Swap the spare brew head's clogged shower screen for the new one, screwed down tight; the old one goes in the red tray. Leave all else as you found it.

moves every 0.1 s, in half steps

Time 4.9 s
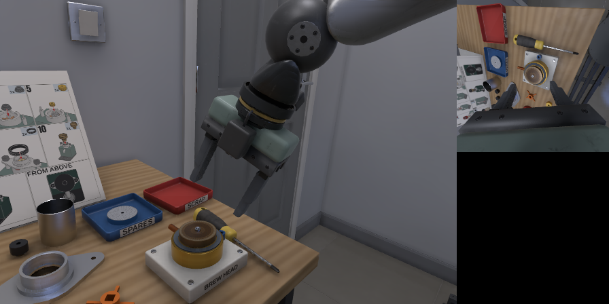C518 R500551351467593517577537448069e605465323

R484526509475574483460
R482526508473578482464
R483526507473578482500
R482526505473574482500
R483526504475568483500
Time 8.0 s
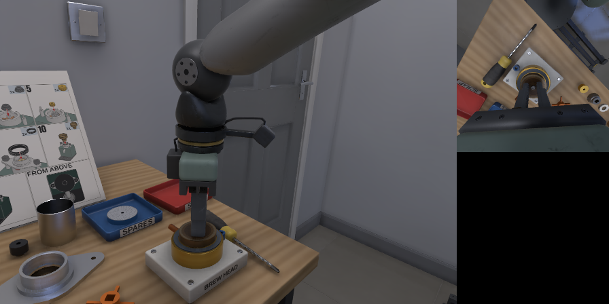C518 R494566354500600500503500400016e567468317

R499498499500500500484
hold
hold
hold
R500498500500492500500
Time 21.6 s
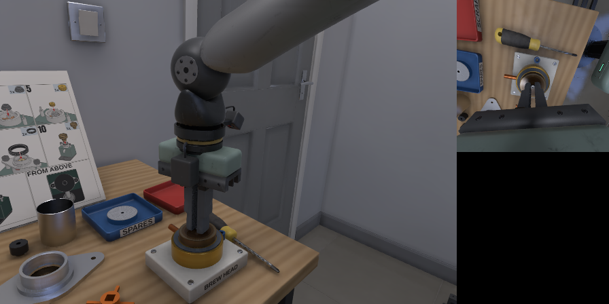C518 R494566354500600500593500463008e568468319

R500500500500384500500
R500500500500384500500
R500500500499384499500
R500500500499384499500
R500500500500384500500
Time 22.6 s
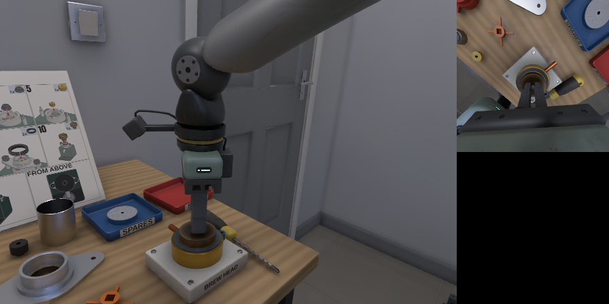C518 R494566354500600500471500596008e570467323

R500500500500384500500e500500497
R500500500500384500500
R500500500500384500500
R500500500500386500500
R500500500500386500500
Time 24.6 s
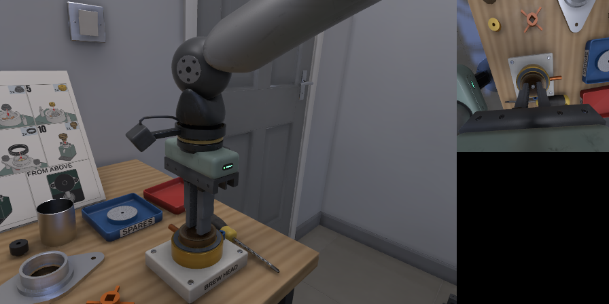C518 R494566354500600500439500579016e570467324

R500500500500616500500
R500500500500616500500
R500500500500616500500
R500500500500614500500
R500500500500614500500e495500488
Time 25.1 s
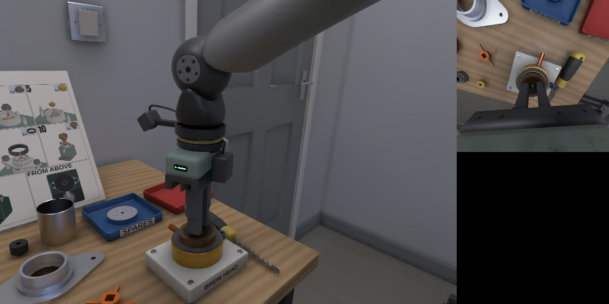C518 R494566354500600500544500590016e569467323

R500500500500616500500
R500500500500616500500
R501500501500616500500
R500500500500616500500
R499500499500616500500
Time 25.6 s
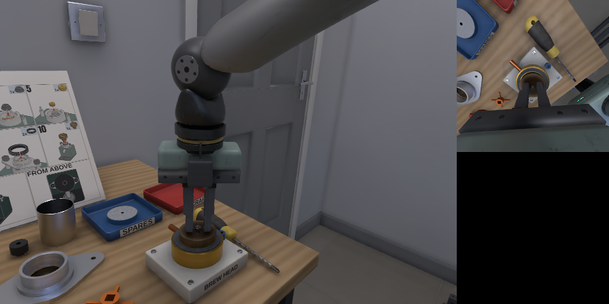C518 R494566354500600500600500499016e568467320

R500500500500616500500
R500500500500616500500
R500500500500616500500
R500500500501616501500
R500500500501616501500
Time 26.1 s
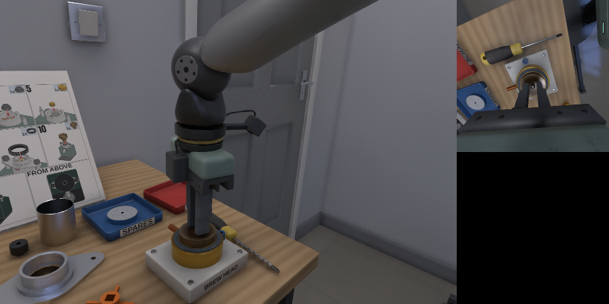C518 R494566354500600500542500409016e568468319

R500500500500608500500
R500500500500566500500
hold
R500500500500502500500
hold
R500500500500500500484
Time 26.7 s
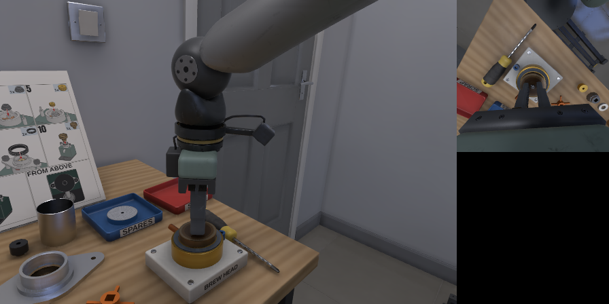C518 R494566354500600500503500400016e567468318

hold
hold
hold
R500500500500490500500
R500500500500450500500
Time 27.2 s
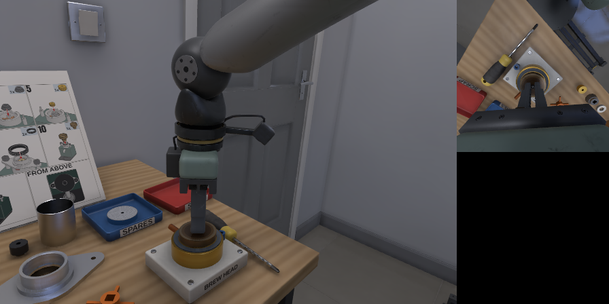C518 R494566354500600500512500401007e567468318

R500500500500406500500
R500500500500388500500
R500500500500386500500
R500500500500384500500
R500500500500384500500
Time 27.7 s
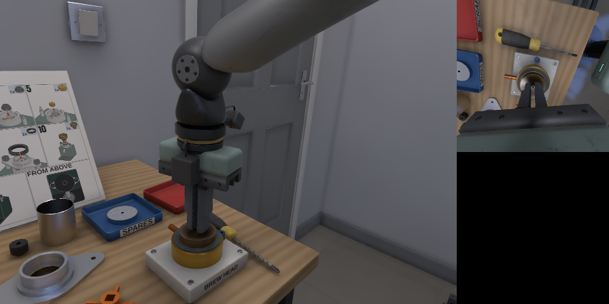C518 R494566354500600500593500463007e568467320

R500500500500384500500
R501500499500384500500
R501500499500384500500e499500499
R501500499500384497500
R501500499500384497500
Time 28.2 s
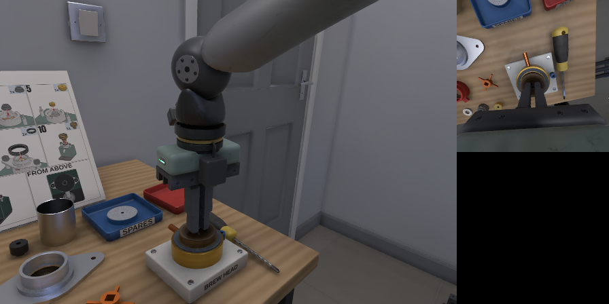C518 R494566354500600500574500568007e569467321

R501500499500384500500
R501500499500384500500
R501500499499384499500
R501500499499384499500
R500500500500384500500
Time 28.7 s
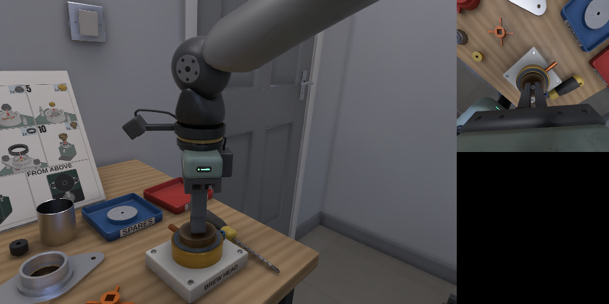C518 R494566354500600500471500596007e569467323

R500500500500384500500
R500500500500384500500
R500500500500384500500
R500500500500384500500
R500500500500386500500
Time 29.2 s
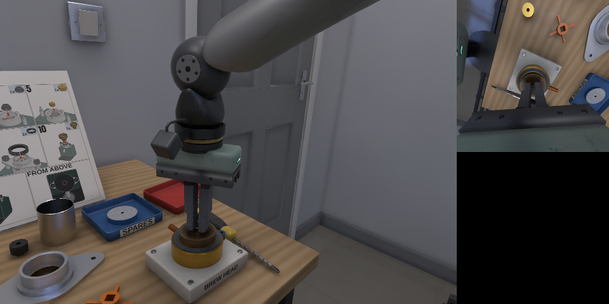C518 R494566354500600500401500516007e570467325

R500500500500386500500
R500500500500384500500
R500500500500392500500
R500500500500434500500
R500500500500478500510
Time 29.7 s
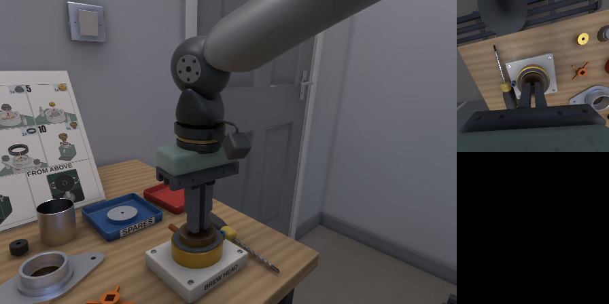C518 R494566354500600500423500436007e571467326

R500500500500496500509
hold
hold
R500500500500508500500
R500500500500550500500
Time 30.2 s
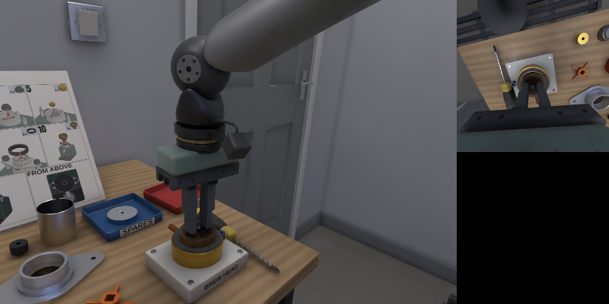C518 R494566354500600500419500442016e571467326

R500500500500594500500
R500500500500612500500
R500500500500616500500
R500500500500616500500
R500500500500616500500e498500487
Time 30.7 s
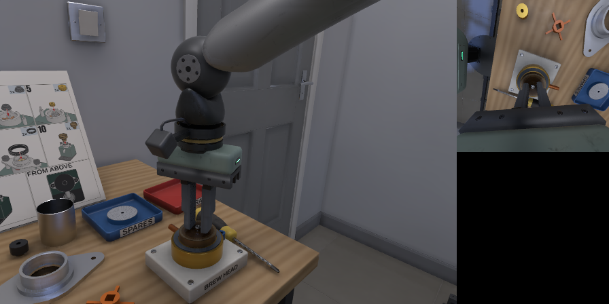C518 R494566354500600500411500545016e570467325

R500500500500616500500
R500500500500616500500
R501500501500616500500
R500500500500616500500
R500500500500616500500
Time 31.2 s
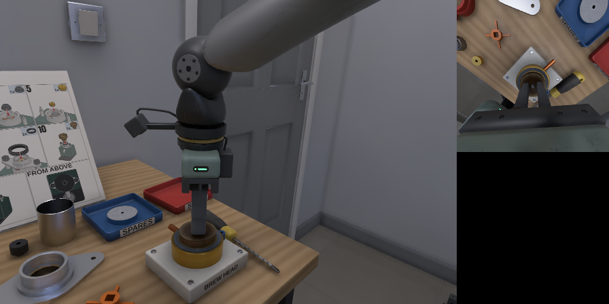C518 R494565354500600500501500600016e570467323

R500500500500616500500
R499500499500616500500
R500500500500616500500
R500500500500616500500
R500500500500616500500
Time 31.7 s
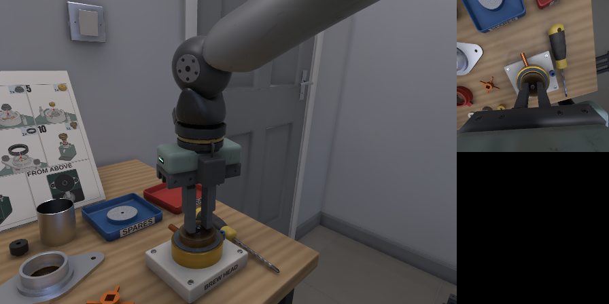C518 R494565354500600500585500552016e569467321

R500500500500616500500
R500500500500616500500
R500500500500616500500
R500500500500616500500
R500500500500616500500e495500488
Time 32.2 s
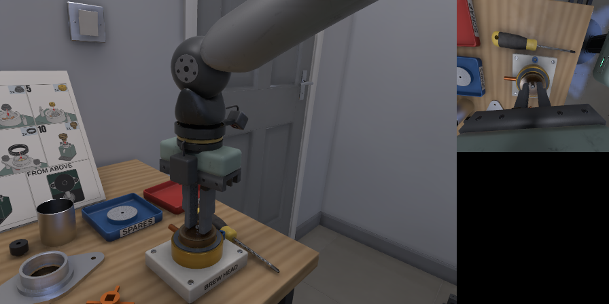C518 R494565354500600500577500437016e568467320

R500500500500616500500
R499500499500616500500
R500500500500606500500
R500500500500566500500
hold
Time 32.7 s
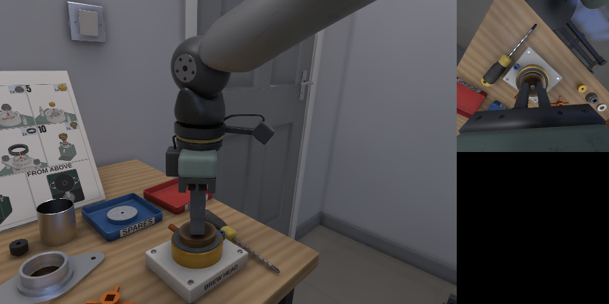C518 R494565354500600500503500400016e567468318

hold
hold
R500500500500500500484
hold
hold
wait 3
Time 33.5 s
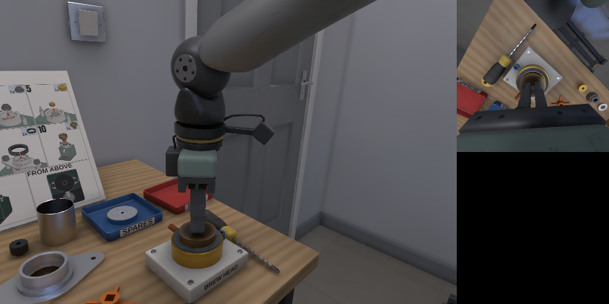C518 R494565354500600500503500400007e567468318

hold
hold
R500500500500476500500
R500500500500432500500
R500500500500404500500
R500500500500396500500
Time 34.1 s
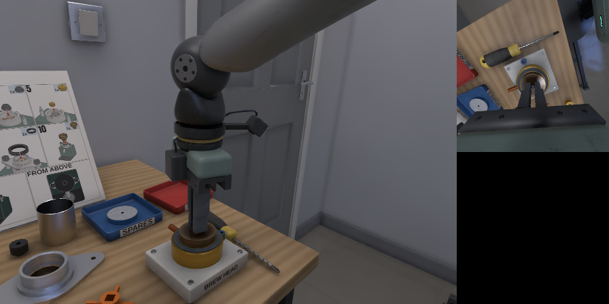C518 R494565354500600500555500416007e567468318

R500500500500394500500
R500500500500394500500
R500500500500394500500
R500500500500394500500
R500500500500394500500
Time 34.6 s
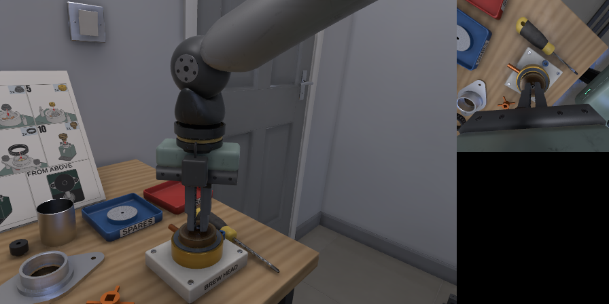C518 R494565354500600500600500503007e568467320

R500500500500394500500
R500500500500394500500
R500500500500394500500
R500500500500394500500
R500500500500396500500
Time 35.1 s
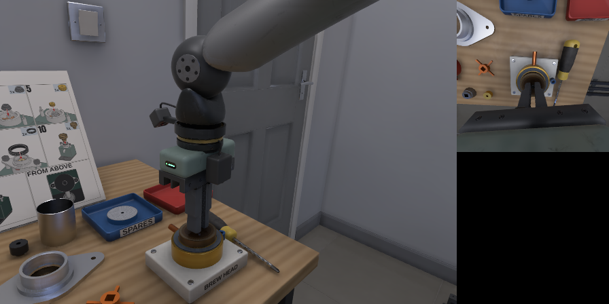C518 R494565354500600500549500587007e569467322

R500500500500396500500
R500500500499394499500
R500500500499394499500
R500500500500394500500e500500497
R500500500500394500500
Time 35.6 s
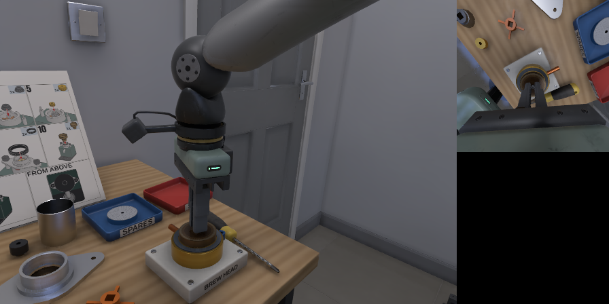C518 R494565354500600500451500587007e570467323

R500500500500394500500
R500500500500394500500
R501500499500394500500
R500500500500420500500
R500496500500462500500
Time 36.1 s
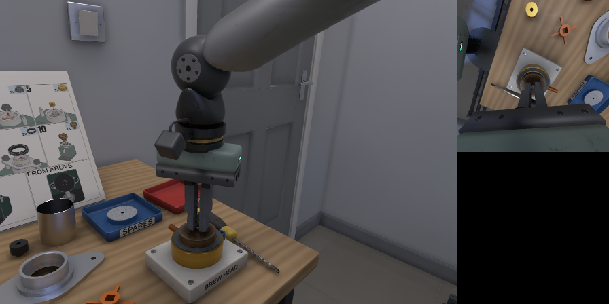C518 R494565354500600500402500519007e570467324

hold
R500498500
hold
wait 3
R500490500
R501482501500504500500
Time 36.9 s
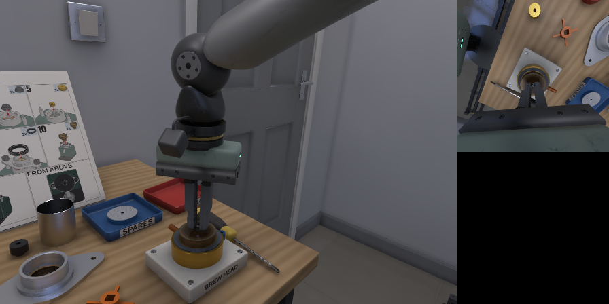C518 R494564354500600500402500518007e571467324

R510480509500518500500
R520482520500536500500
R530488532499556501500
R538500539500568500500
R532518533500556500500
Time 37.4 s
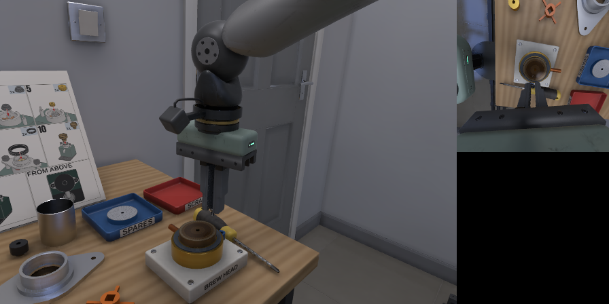C518 R501561360500600500417500556009e575466324

R520534520500536500500
R509542511501518499500
R503540503500506500500
R500524500
R500508500
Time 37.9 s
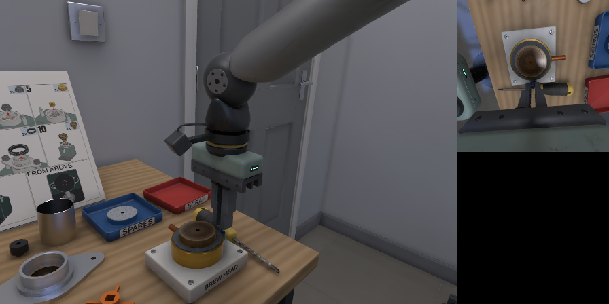C518 R503570363500600500428500569007e573467325

hold
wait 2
R500502500
R500506500
R500510500
R500510500
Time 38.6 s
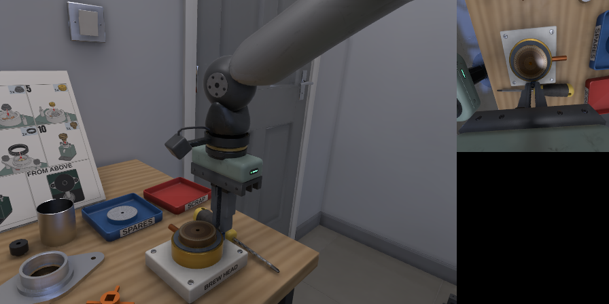C518 R503571363500600500428500569007e572467326

R500510500
R500508500
hold
R500502500
hold
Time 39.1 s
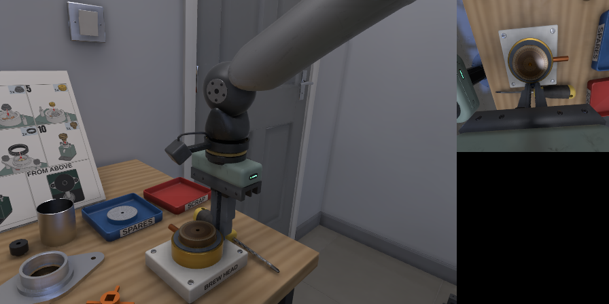C518 R503573363500600500428500569007e571467326

hold
R500500500500500500510
R500500500500500500508
hold
hold
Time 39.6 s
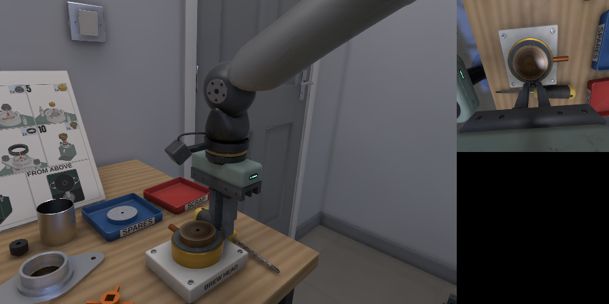C518 R503573363500600500428500569015e571467326

R500496500500500500540
R499472499500502500540
R497448495499508504540
R493450486494528516519
R486468480490550526500
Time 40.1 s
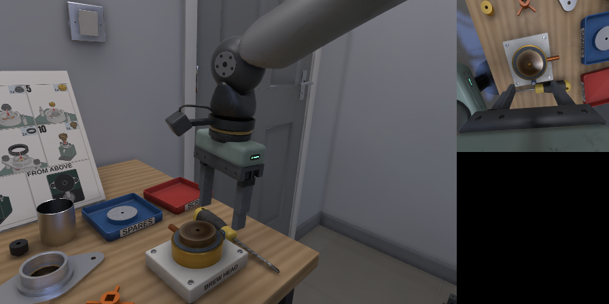C518 R502564361491600498440497580074e577466324

R483484477489560530500
R483492474488560532500
R483496477488560532500
R482500478488560532500
R481506483489552528500
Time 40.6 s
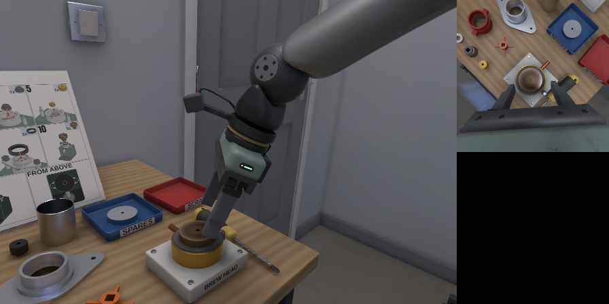C518 R497562355461592501495497600074e589464318

R481514488493540520500
R481524494495522512500
R484528500499508504478
R490520502
hold
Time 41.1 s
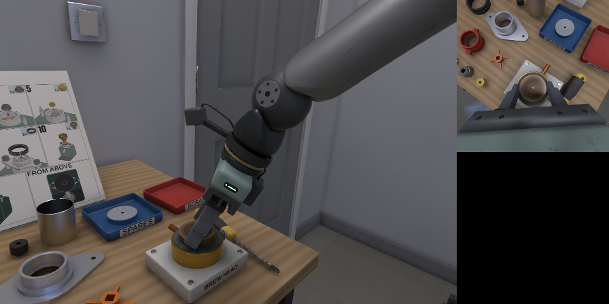C518 R493567354454589505511500599056e588464319

hold
hold
R500504500500498500494
hold
hold
R500492500
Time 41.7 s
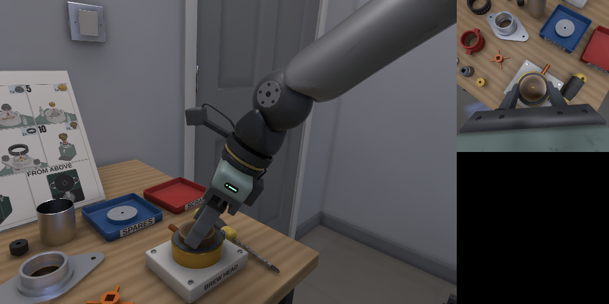C518 R493567354454588505510500599056e588464319

R500478500
R496458510500502500500
R492448527500504500500
R484466560500510500500
R476490588500514500500
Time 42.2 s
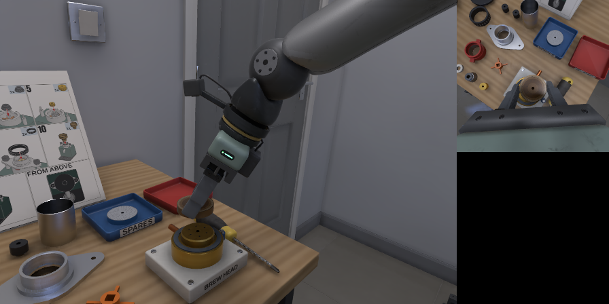C518 R491558361454589507514500599056e589464319

R471500600500516500500
R471500600500516500500
R472502601501516499500
R472502601501516501500
R472502601501516501500
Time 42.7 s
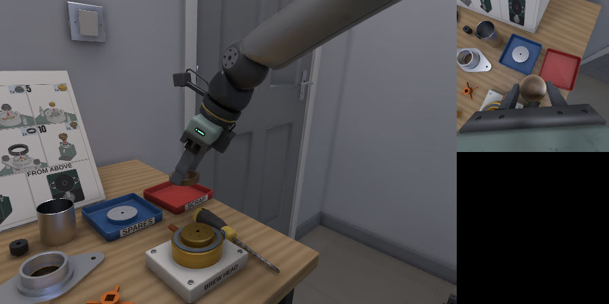C518 R483558389456589513529500596056e572467329

R472506598500516500500e440524538
R475526585500514500500
R480544568501512501500
R490554542501508501500
R495550514
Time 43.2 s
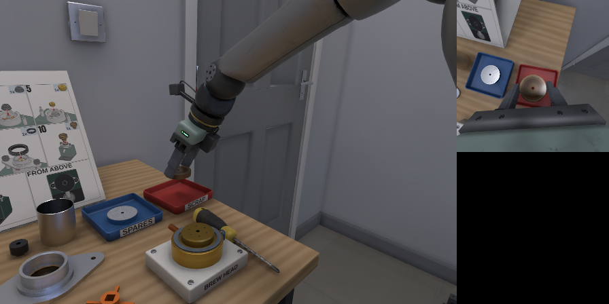C518 R477567410458589518540500592056e558475340

R500530503
hold
hold
hold
hold
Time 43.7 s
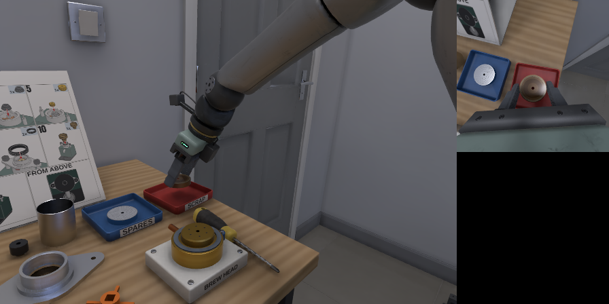C518 R477571410458589519540500591056e557475342

R500518500
R499536501
R499536501
R501526499
R501520499
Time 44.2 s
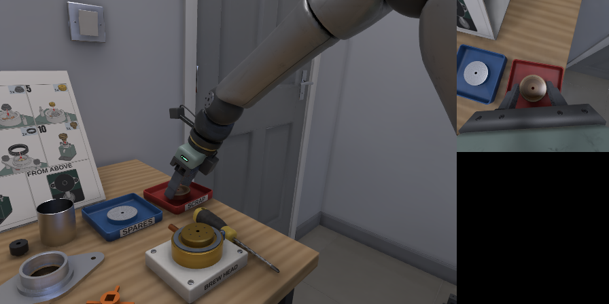C518 R477578410458589519540500591056e555477344

R500514500
R499508501
hold
hold
R500502500500500500512
hold
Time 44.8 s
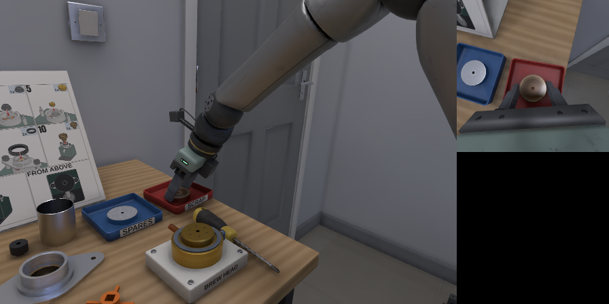C518 R477579410458589519540500592056e554478345

hold
hold
R500484500
R500454500
R492436485500500500504
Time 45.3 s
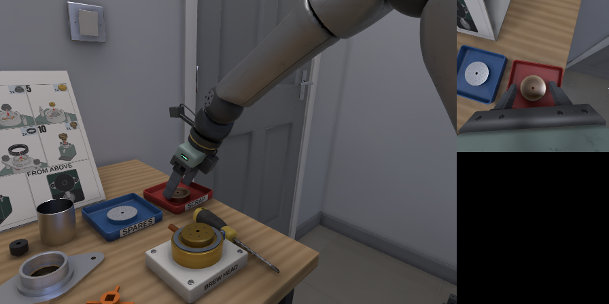C518 R477575410458589519540500591068e556476343

R476442458501500501500
R462462434
R455484421502500504500
R451500417502500504500
R451504417502500504500
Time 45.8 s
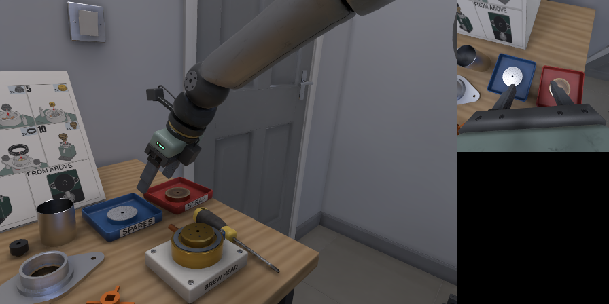C518 R468566395456587520540500591072e557473332

R455512433
R464524465
R475526489
R490514496
R499502499500500503500
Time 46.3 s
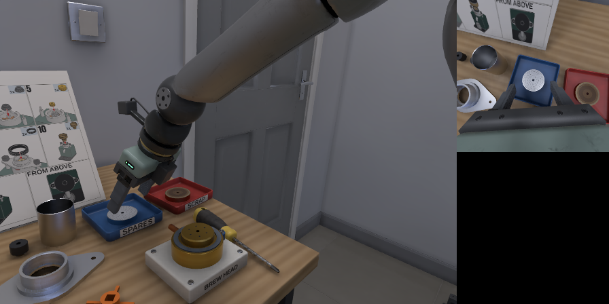C518 R458571383454587520540500591072e552475329

hold
R500500500500500500500
R500500500
hold
hold
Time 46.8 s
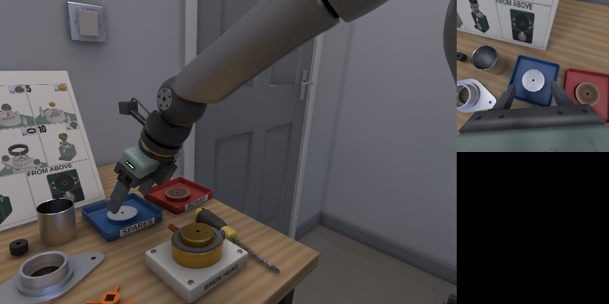C518 R459571383454586521541500591072e552475329

R492516503
R482532508
R481534510
R486526507
R489520506
